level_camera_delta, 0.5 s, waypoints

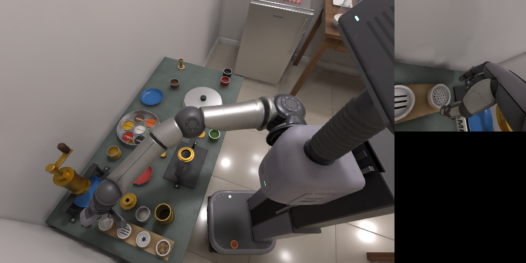R -309 719 91, 0 100 0, -91 0 -42, 39, tips 12 4 105, 12 74 105, 5 36 62, -8 34 56. Base. Camera 1652, 2 84 54, 100 -3 0

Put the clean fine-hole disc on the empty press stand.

R502543499499500501499t500500500i500500501m500500500r500500500 B500500500
